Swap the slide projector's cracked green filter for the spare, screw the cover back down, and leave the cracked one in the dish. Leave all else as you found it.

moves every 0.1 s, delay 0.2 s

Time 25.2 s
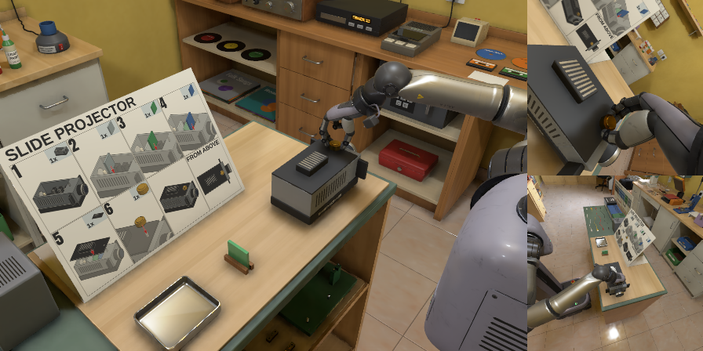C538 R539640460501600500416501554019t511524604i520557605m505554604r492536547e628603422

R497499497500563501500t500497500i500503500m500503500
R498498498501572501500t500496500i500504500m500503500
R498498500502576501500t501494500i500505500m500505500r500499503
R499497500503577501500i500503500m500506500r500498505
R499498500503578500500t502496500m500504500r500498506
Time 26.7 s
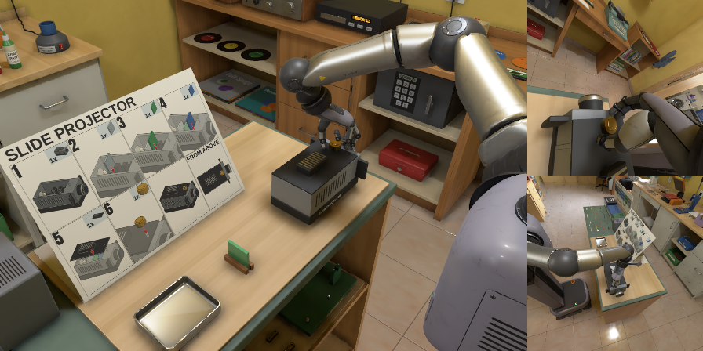C538 R539640460500600500599500486036t513515604i520564605m505564605r492534555e577572431

R500499499500577500500
R500499499500577500500
R500499499500577500500
R501498499499577500500
R501498499499577500500
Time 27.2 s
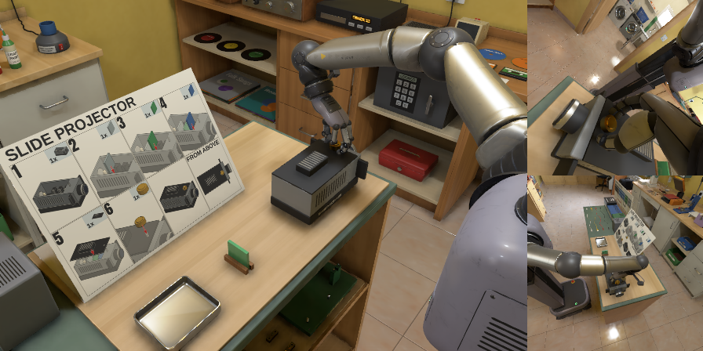C538 R538640460500600501540501408036t513515604i520564605m505564605r492534555e581577433

R501498499499577500500
R500498498499577500500
R500499498499577501500
R500499497500577501500t500504500i500496500m500497500
R498500496500577502500t500511500i500489500m500489500
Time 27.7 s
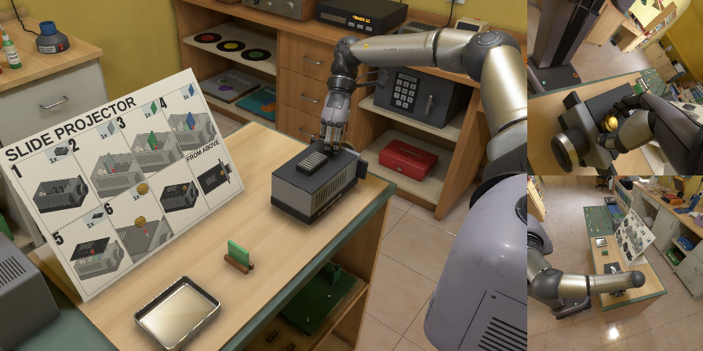C538 R539640460502600501442502419036t513515604i520564605m505564605r492534555e606579432

R495499496500573502500t500504500i500499500m500499500
R494498498500554503500t500505499i499499499m500498499r500500498
R496497500500529503500t501507498i499499499m500497498
R498498500499492502500t501511497i499493499m500493498r500500498
R499499499499461500500m500494499r500500498e477457514
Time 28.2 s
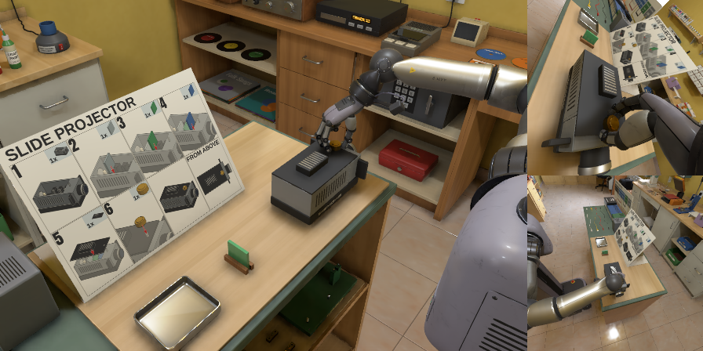C538 R539640459501600500400501496025t513522604i520560605m505560604r492534554e625598425

R500498500500439500500r500500498
R499498500500429500500t501509498r500500498
R497498500500425502500m500495499r500500498
R496498499499423502500m500494499r500500498
R496498498498422502500t500507498r500500498
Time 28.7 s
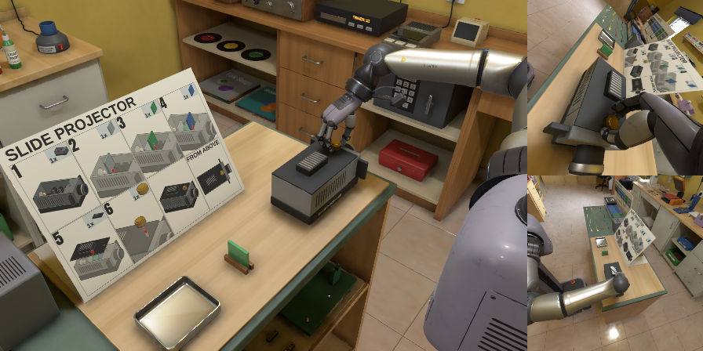C538 R539640460502600501418502444020t513526603i520558605m505559604r492534551e610580431

R496498497498422501500i499494499m500494498r500501498
R497499497498422500500r500501498
R498499497499422500500
R499498497499422500500
R499498497499423500500t499509498m500496499r500501499
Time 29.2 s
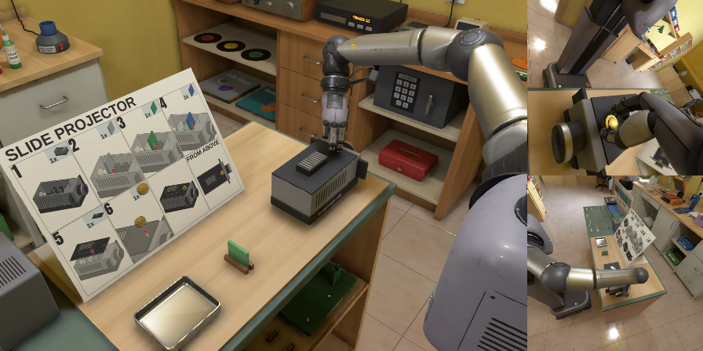C538 R539640460500600501506501400020t514524604i520557605m505557604r492535548e583577434

R499498498500423499500
R500498498500423499500
R500498498500422499500
R500498498500422499500
R500498498500422500500
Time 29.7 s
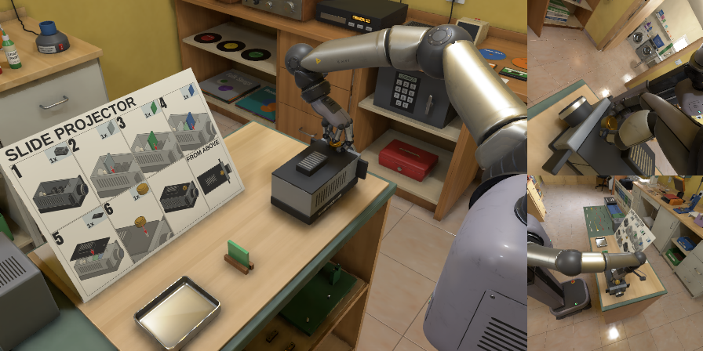C538 R538640460499600500588500453020t514524604i520556605m505556604r492536547e576572431

R500498499500422500500
R501498499501422500500t498510497i500496499m501497499
R501498499501422500500
R501499498500422500500
R500499498500422500500
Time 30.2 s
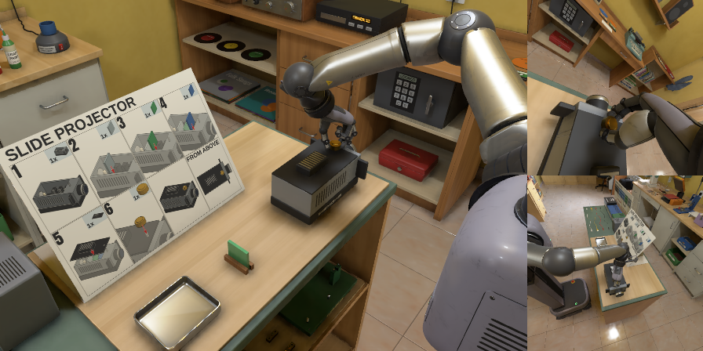C538 R538639460500600500586500552020t513523604i520555605m505556604r492536547e587567431

R501499498500422501500i499499499
R501499498500423501500
R499499497500425501500m500498500
R497500497501427501500t497512497m500499500e563601482
R496500497501427502500t497513497i500495500m499498500e545594478
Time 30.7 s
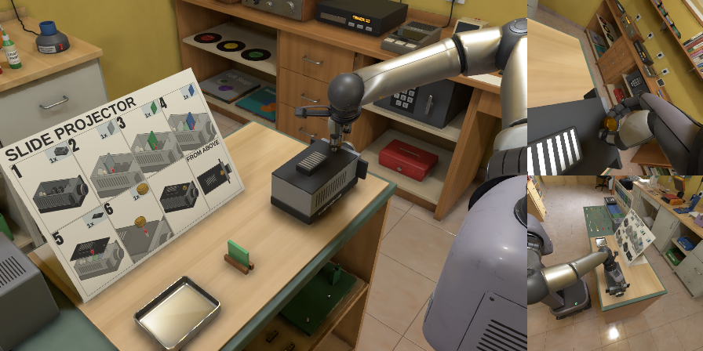C538 R539639460501600498501502600021t514522604i520556604m506555604r492536547e615579429

R497500499501427502500t500511497i500494499m499496499
R499498500502442502500t503510498m500494498
R499498501502463502500t504510498
hold
hold
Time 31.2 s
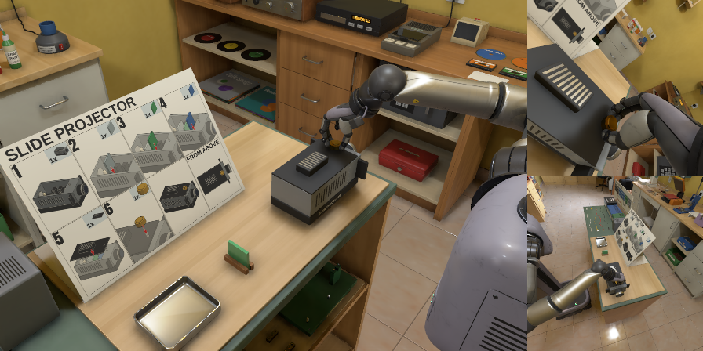C538 R539639460501600499422502562019t510524604i520556605m505556605r492536547e628603422

hold
R499499499500499501500
hold
hold
hold
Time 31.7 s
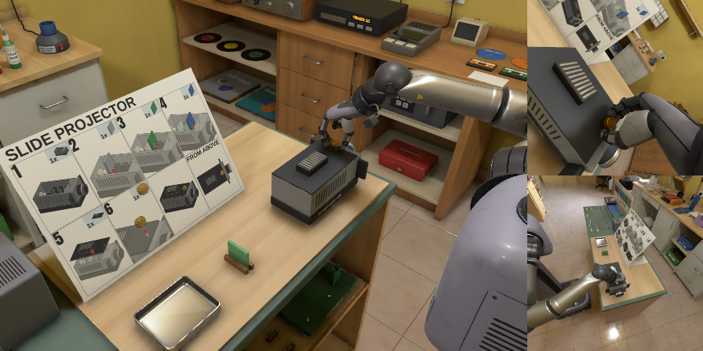C538 R539639460500600500416500554020t512523604i520556605m505555604r492536547e628604422

Rm500496499
R498499499500504500500t501505499i499498500m500498500
R498500499500523499500t500499500i500501500m500501500
R498500499500546499500t500498500i500502500m500502500
R499500499500564500500t500497500i500503500m500503500
R499499499501572500500t500497500i500504500m500504500
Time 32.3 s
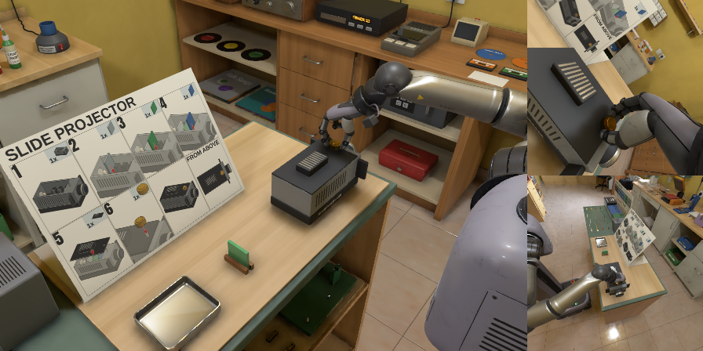C538 R539639460500600499422501563022t512522604i520557605m505556605r492536547e627602423

R500498500502576501500t501494500i500504500m500505500r500499503
R499498500503577500500t501495500i500503500m500504500r500499504
R499498500503578500500i500502500r500499504
R498498500503578500500r500499505
R498498499502577500500r500499504
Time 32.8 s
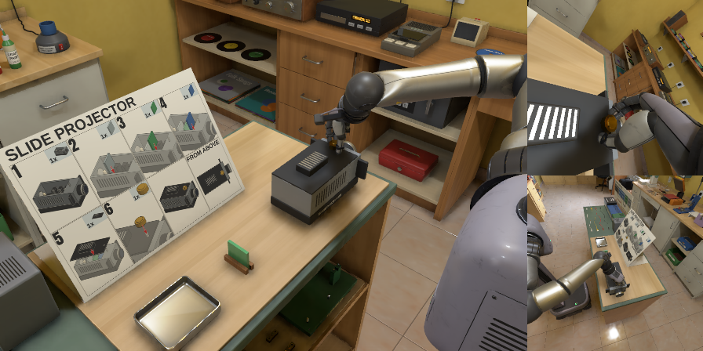C538 R539640460501600498506502600034t512516604i520562605m505563605r492535550e608576431

R498499498502577500500r500499503
R498499497501577500500r500500502
R498499497501577500500
R499499497500577500500e459506499
R499499498500576500500
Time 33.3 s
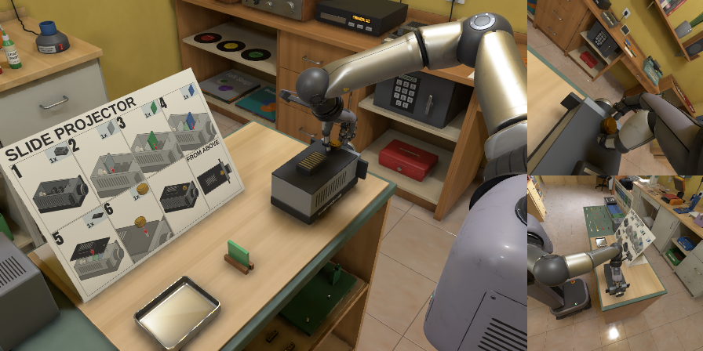C538 R539639460500600500589500546035t512515604i520563605m505563605r492534555e584569432

R499498498500576500500
R499498499500576500500
R499498499500576500500
R500499499500577499500
R500499499500577500500
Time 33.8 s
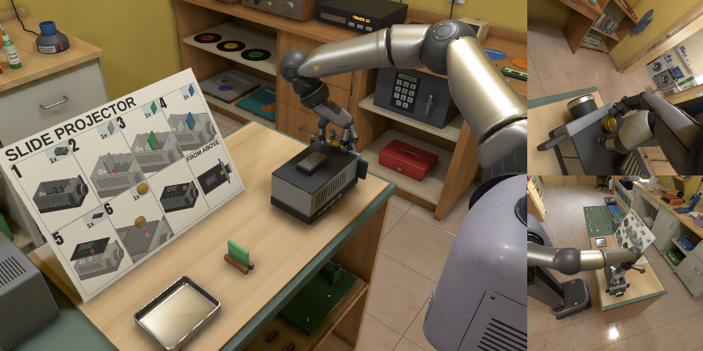C538 R538639460499600500585501448035t512515604i520563605m505563605r492534555e576574432

R500499499499577500500
R500498499499577500500
R501498499499577500500e560507501
R500498498499577500500
R500498498499577500500
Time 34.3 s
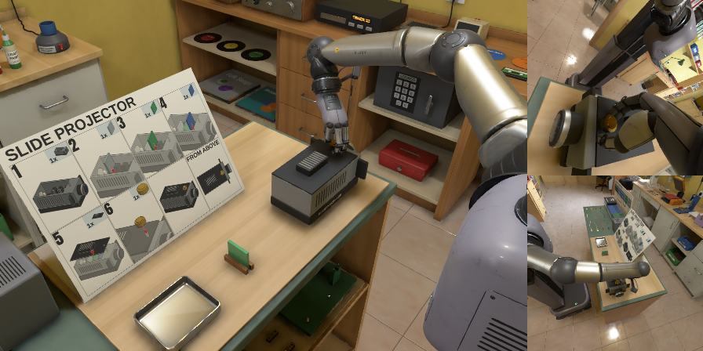C538 R538639460500600501500501400035t512515604i520563605m505563605r492534555e589577434

R500499498499577500500
R500499497500577501500t500504500i500496500m500496500
R499500497500577501500t500508500i500492500m500492500
R496499496500573503500t500505500i499498500m500498500r500500499
R495498498500555503500t501507498i499498499m500498498r500500498
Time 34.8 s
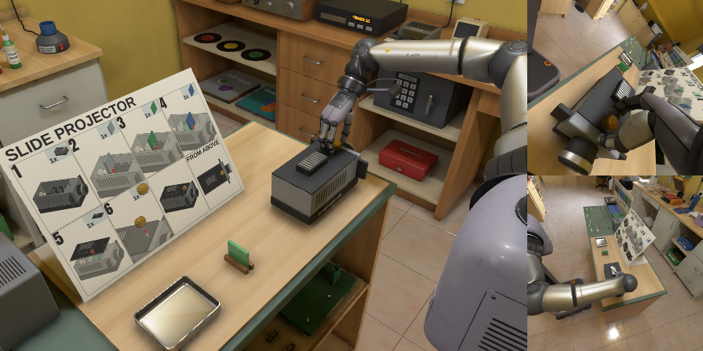C538 R540640460503600501414503449032t512517604i520561605m505561605r492534555e617586429

R496497500500529503500t501509498i499497499m500496498r500500497
R498497500500492501500t501511497i500494499m500493498
R499498499500461500500r500500498
R499498500500439500500r500500498e456445521
R499498500499429501500t501510497i499496499r500500498
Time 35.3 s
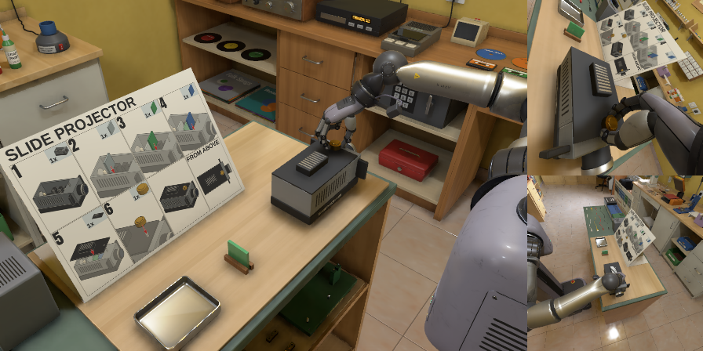C538 R539640460501600500400501493020t513524604i520557605m505557604r492534553e623594426

R498498499499425502500t500509498i499495499m500494499r500500498
R497498498499423502500r500500498
R497498498499422502500r500500498
R497498497499422501500
R497499497498422500500
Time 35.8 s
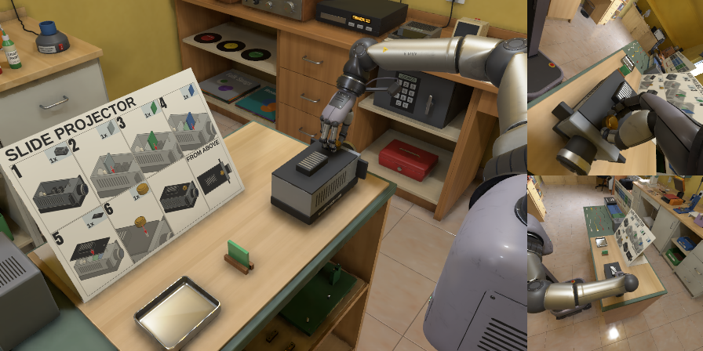C538 R539639460501600501447502415020t513525604i520557605m505558605r492534549e599578433

R498499497499422500500r500501499
R499499497499422500500
R499498497499423499500
R500498498500423499500
R500498498500423499500i499496499m500496499r500501499e489478492
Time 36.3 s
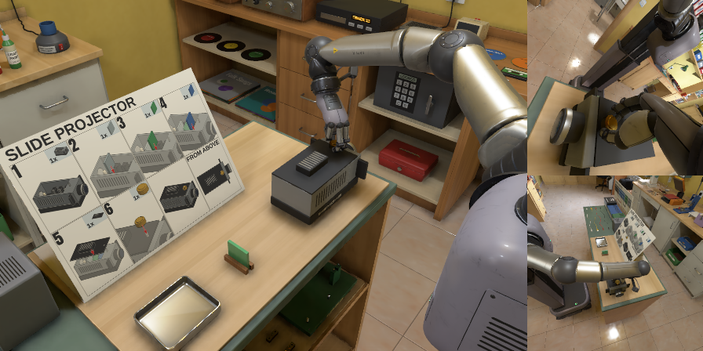C538 R539639460499600501545501411020t514524604i520556605m505556605r492535548e578576433

R500498498500422499500
R500498499500422499500
R501499499500422500500
R501499499500422500500
R501499499500422500500
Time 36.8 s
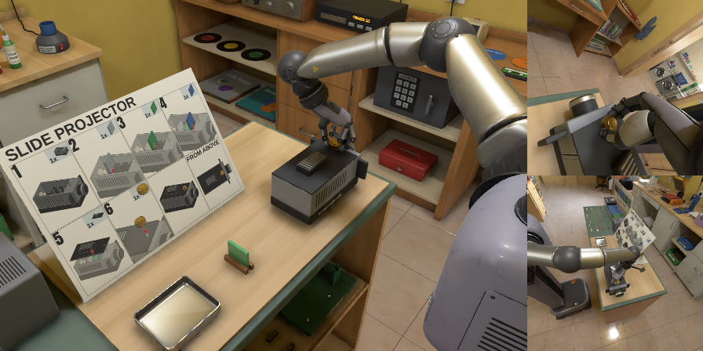C538 R538639460500600500600500493020t514524604i520556605m505556605r492536547e578568430

R500499499500422500500
R500499499500423500500
R500499498500423501500e570518499
R501499498500423501500
R501499498500423501500t498512497i500499500
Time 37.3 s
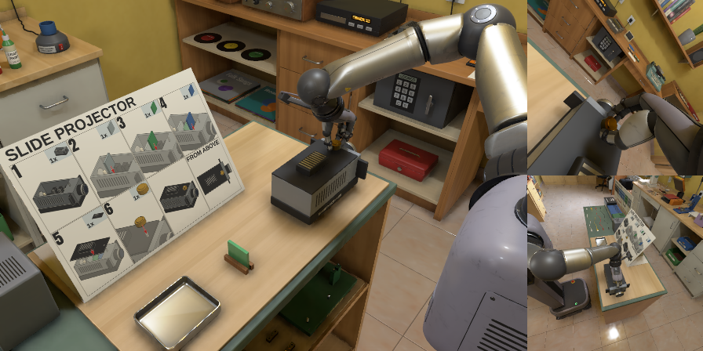C538 R538639460500600499558500582020t514522604i519555605m505556605r492536547e596566430

R499499498501426501500t497512497m500498499
R497500497501430501500t495512497e562605483
R496500497501431502500t496513496i499497499e544596479
R497500499501430502500t497513496i499493498m500496499e529570479
R499499500502440502500t501512497i499493499
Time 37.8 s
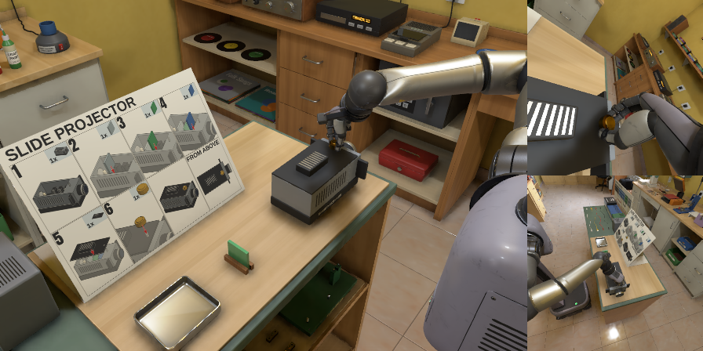C538 R539639460501600498464502593020t512524604i520557605m505556604r492536547e623594426

R500499501502459502500t503512497m500493498
Ri499494499
hold
hold
hold
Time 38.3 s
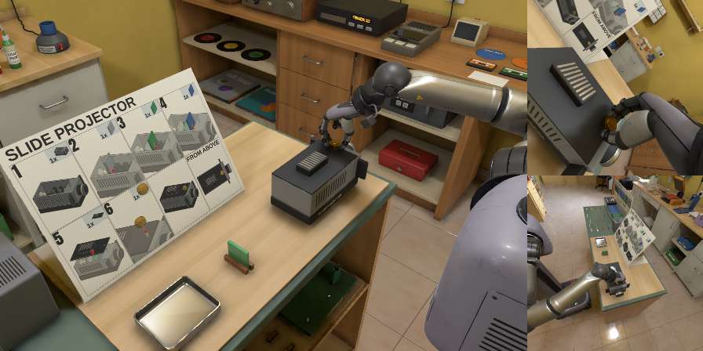C538 R539639460500600500416500555019t511523604i520556605m505555605r492536547e628604422

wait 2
Rt501506498i500497499m500498499
R499500499500504500500t499500500i500499500m500499500
R499500499500523500500t500499500i500502500m500502500
R499500499500545499500t500498500i500503500m500503500
R499500499500563500500t500497500i500504500m500504500
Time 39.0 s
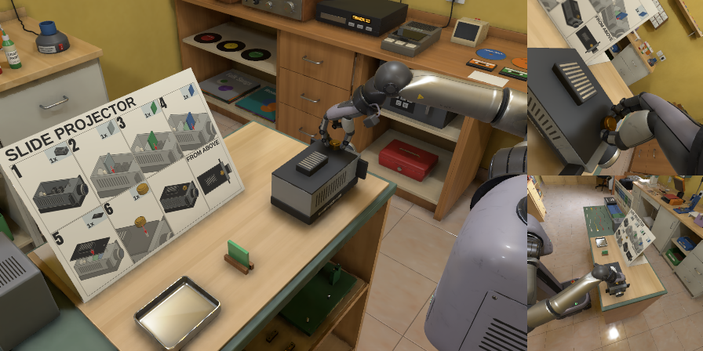C538 R539639460500600500417500556021t511522604i520556605m505556605r492536547e628604422

R499499499501572500500t501494500i500506500m500506500r500499502
R499498500502576501500r500499504
R499498500502578501500r500499504
R499498500502578501500m501501500r500499505
R498498500502578500500r500499504
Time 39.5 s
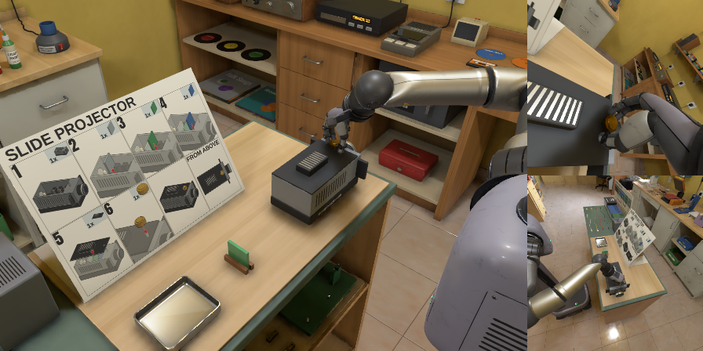C538 R539639459501600498485502599034t512516604i520563606m505563605r492535550e614581430

R498498499502577499500r500499504
R498498498502577499500
R498499497501577499500
R498499497501577500500
R498499498501577500500
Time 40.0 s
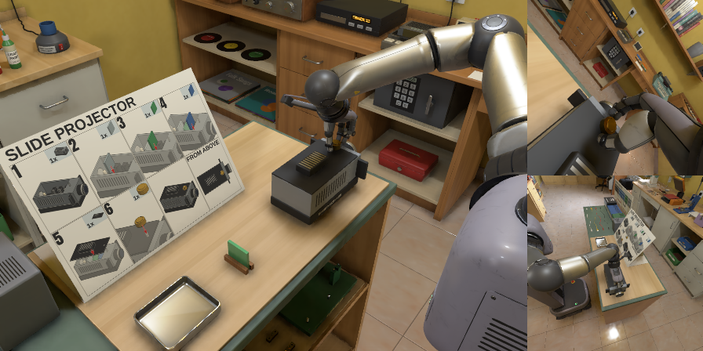C538 R539639460500600499578500563035t512515604i520564606m506563605r492533555e588569432

R498499498500576500500
R499498498500576500500
R500498498500576500500
R500499498500577500500
R500499499500577500500
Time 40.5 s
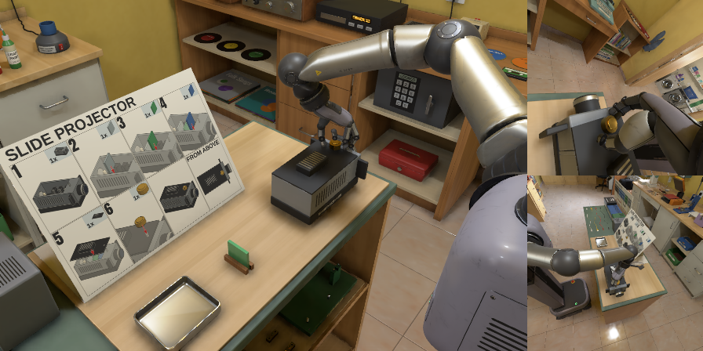C538 R538639460499600500594501466035t512515604i520564606m506563605r492533555e577574432

R500499499499577499500
R500498499499577500500
R500498499499577500500
R501498499500577500500
R501498499499577500500
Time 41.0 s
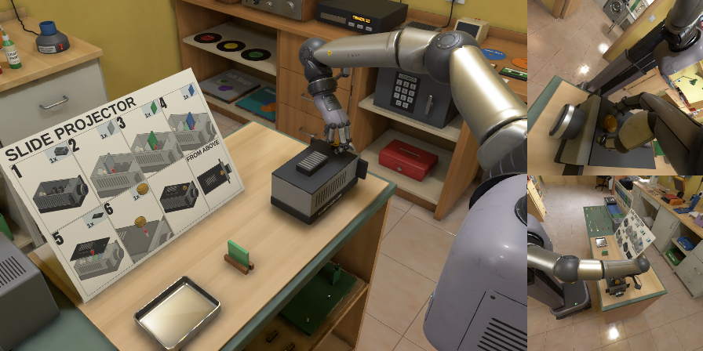C538 R538639460500600501520501402035t512515604i520564606m506563605r492533556e585578434

R501499498499577500500
R500499498499577500500
R500499497499577501500t500504500i500495500m500497500
R498499497500577501500t500508500i500491500m500492501
R496498496500573503500t501505500i500497500m500498500r500500499
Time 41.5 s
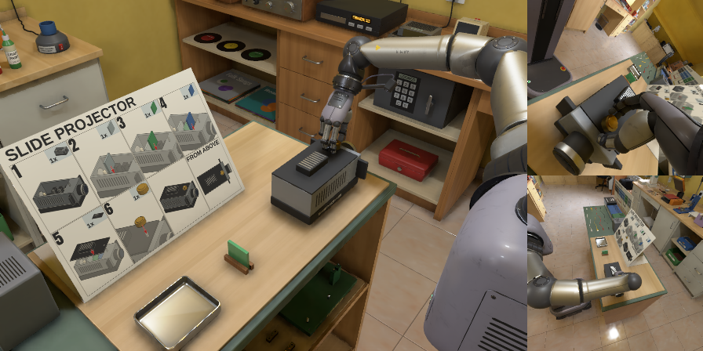C538 R539639460502600501427502432035t512515604i520564606m506563605r492533556e612583431

R495497498500554503500t501506499i499498499m500498499r500500498
R496497499500529503500t501508498i499497499m499497498r500500497
R498498500500492501500t501511497i499493498m499493498
R499499499500461500500r500500498
R499499500500439500500t501510497r500500498
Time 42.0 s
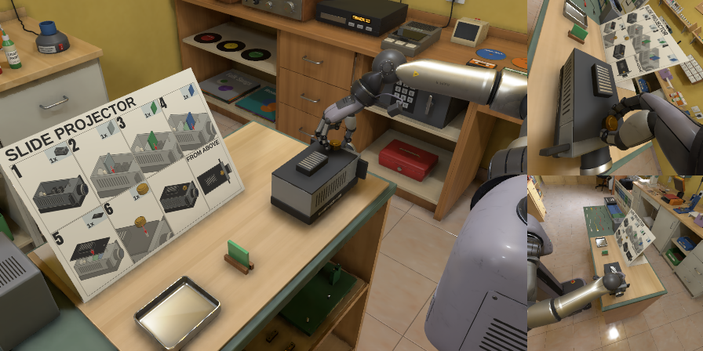C538 R539639460501600500400501499022t513523604i520557605m505558604r492534553e625597425

R499498500499429501500r500500498e440447522
R498498500499425502500t499509498r500500498
R497498500499423502500m501494498r500500498
R496498499499422502500r500500498
R497498498498422501500
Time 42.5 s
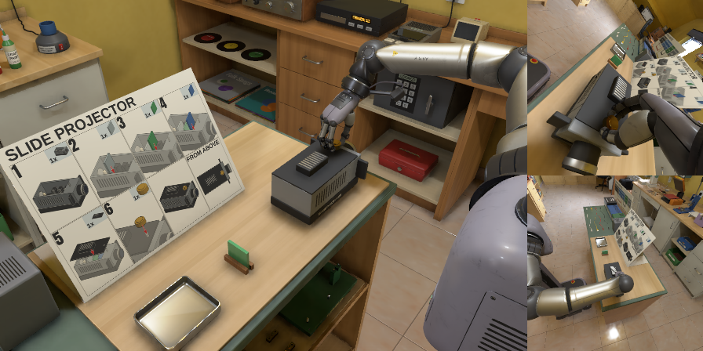C538 R539639460502600501431502428019t514525603i520557605m505558605r492534550e605579432

R497498497498422500500
R498498497499422500500r500501499
R498498497499422499500
R499498497499422499500
R499498497500422499500
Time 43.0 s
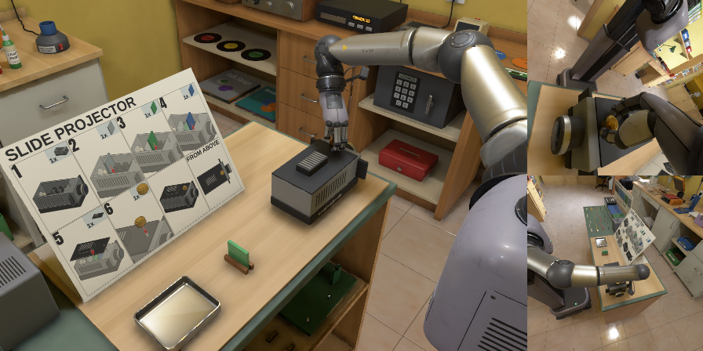C538 R539639460499600501526501403020t514524604i520556605m506557604r492534548e581577433

R499498497500422499500t497510497m499496499r500501499e489479493
R500498498500422499500
R500498498501422499500
R500498498501422499500
R501498498501422499500
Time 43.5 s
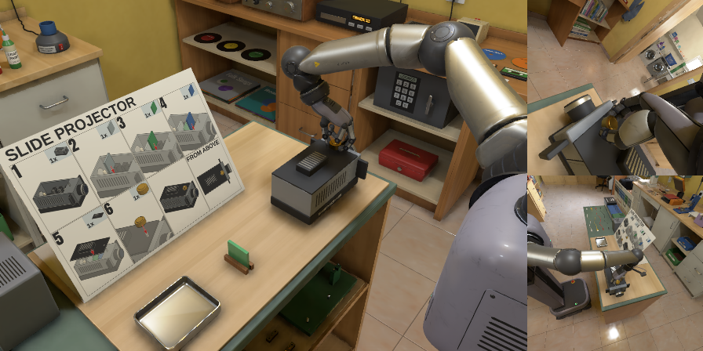C538 R538639460499600500596501473020t514524604i520556604m505557605r492535547e577570431

R501498498501422499500
R501498498501422499500
R501498498501422500500i500497500m500495498r499501500
R501499498500422500500
R501499498500422500500e577535496
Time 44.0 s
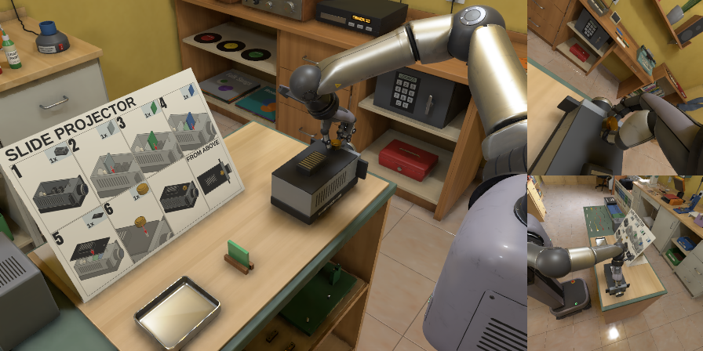C538 R538639460500600499573500568020t513524604i519555604m505557605r492535547e592565430

R501499498501423500500i500499500
R499499497501426501500t499511497m500497499
R497498497501429501500t499512497i499497499e563602483
R495498497501429502500t501513496i499494498m501498500e545591479
R497497499502428502500t502511497i499492498e529566479
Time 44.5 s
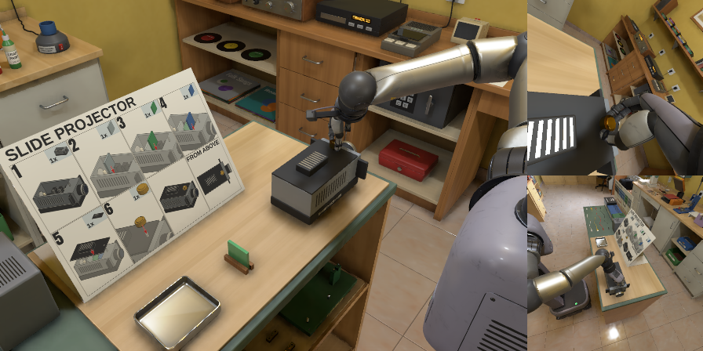C538 R540639460501600498482502598019t511524604i520557605m505554603r491536547e620587428

R499496500503440502500t506510497m500495499
R499496500503461502500t507510498m500495499
Rt507510498
hold
hold
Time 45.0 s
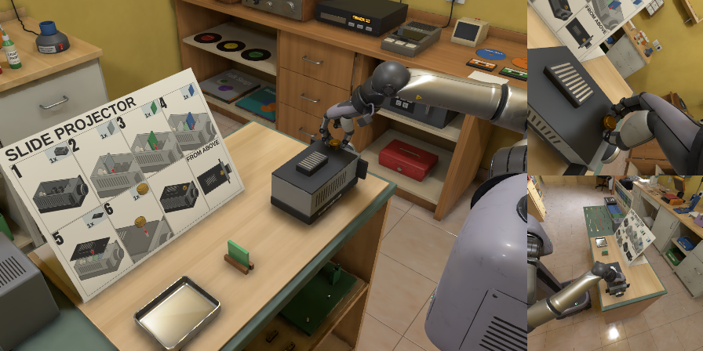C538 R539638460501600500418501557018t509524604i521556605m505555604r491536547e628603422

Rt505512497m500498500
hold
hold
R498498498
R498497497
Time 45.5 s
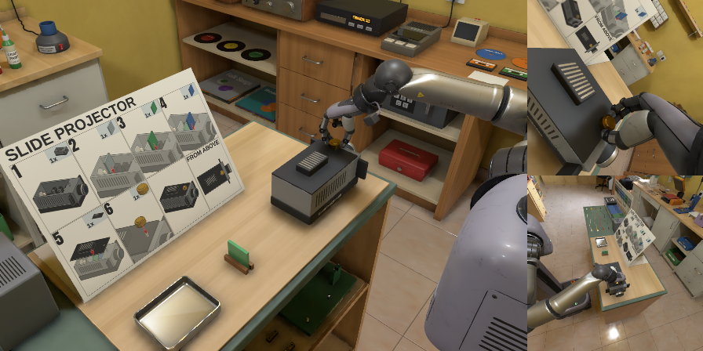C538 R539638460500600500416500554019t511524604i521556605m505554605r491536547e628604422

R498496497t506513497i498493498
hold
hold
hold
R498498498
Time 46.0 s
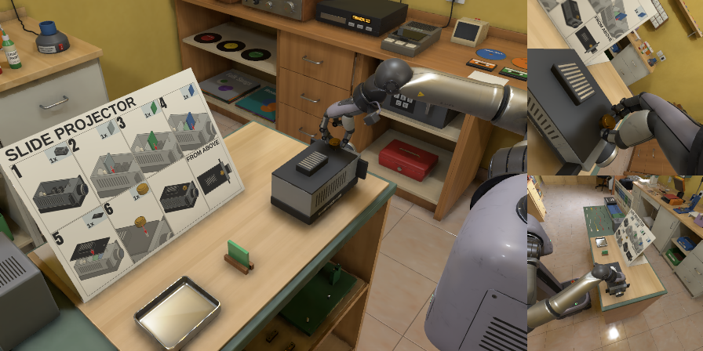C538 R539638460500600500416500554019t513524604i520557605m505554605r491536547e628604422

hold
hold
R499499499500500500500
hold
hold
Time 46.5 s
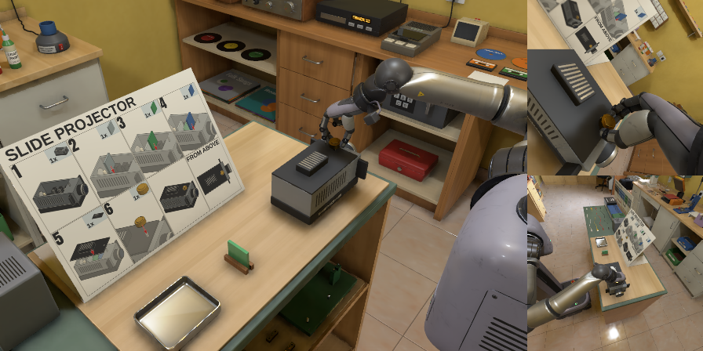C538 R539638460500600500416500554019t514524604i519557605m505554605r491536547e628604422

Rt502512496i499492498m500498499
R499499499500500500500
hold
hold
hold
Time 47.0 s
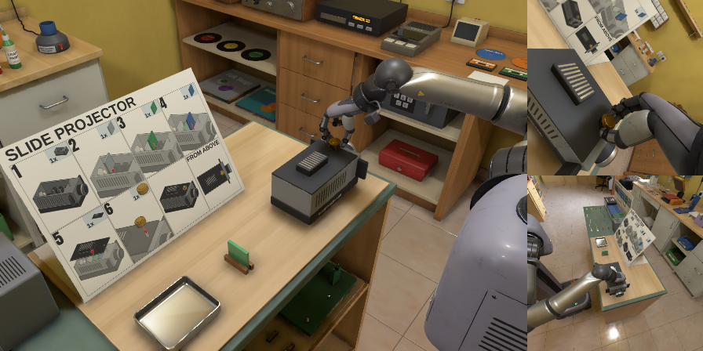C538 R539638460501600500416500554019t514524604i519557605m505554604r491536547e628603422

R499499498t501511497
R498499497500505501500t501505499i500497499m500499500
R498499497500523500500t500499500i500501500m500501500
R498500498500545500500t501498500i500502500m500502500
R499500498500562500500t501497500i500503500m500503500
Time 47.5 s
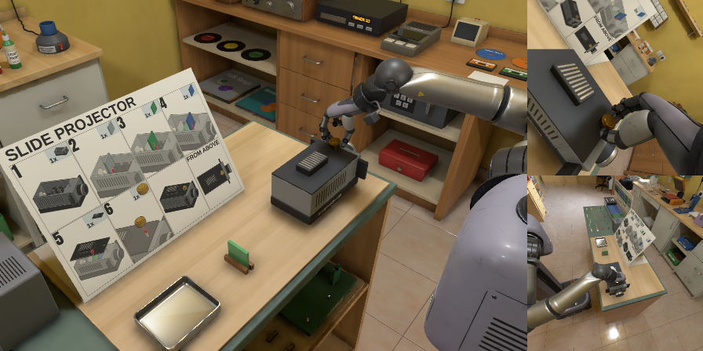C538 R539638460500600500419500558021t513523604i520558605m505555605r491536547e628603422

R499500499501571501500t501496500i500504500m500504500
R499500500502575501500t500494500i500504500m500506500r500499503
R499500501502577501500t499495500m500505500r500499504
R499500501502577500500r500499504
R498500500502577500500t499498500r501499504
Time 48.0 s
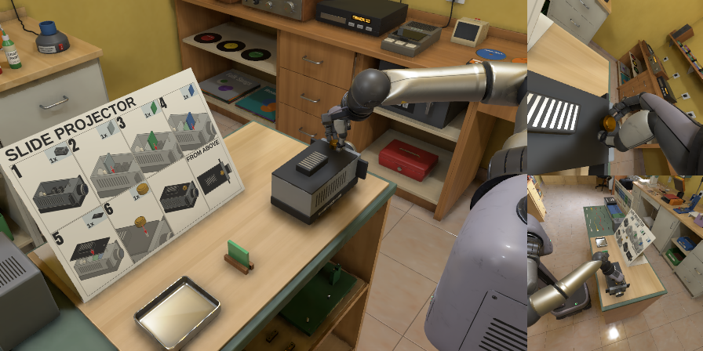C538 R539638459501600498494502600033t514517604i520563605m505562605r491535549e615582430

R498499499502576500500r501499504
R498500498502576500500t499505500i500496500m500497500r500499504
R498500498501576499500t499509500i500489500m500490500
R498500497501572499500t500503500i500498500m500499500r500500501e451499499
R498500497501553499500t501507499i500498499m500498499r500500498
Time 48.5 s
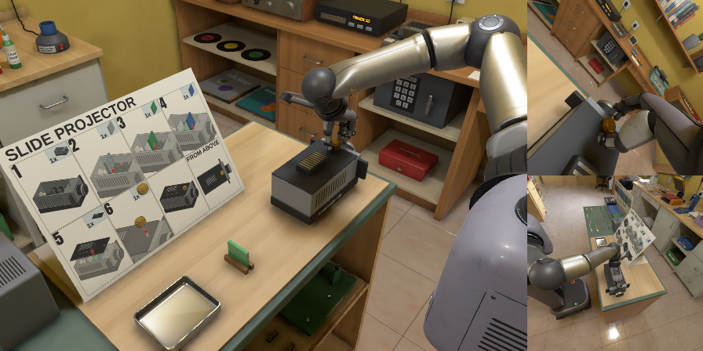C538 R539639460500600499582501557027t512519604i520559606m505560605r491534555e589570432

R499499498501528500500t501510498i500498499m500498499
R500499498500492500500t501513497i500494499m500494499r500500497
R501499499500461500500
R501499499500439500500i499494499m500494499r500500498
R501499499500429500500t500511497r500500498
